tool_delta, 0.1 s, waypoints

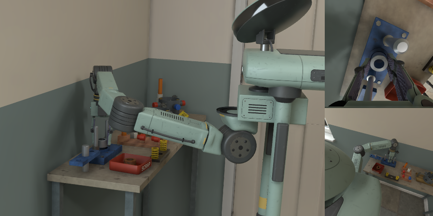R -208 532 1979, 0 100 0, 99 0 13, 42. Base. Camera 600, 1 20 98, 100 -4 0

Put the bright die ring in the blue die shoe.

R500500512500500500491 B500499500
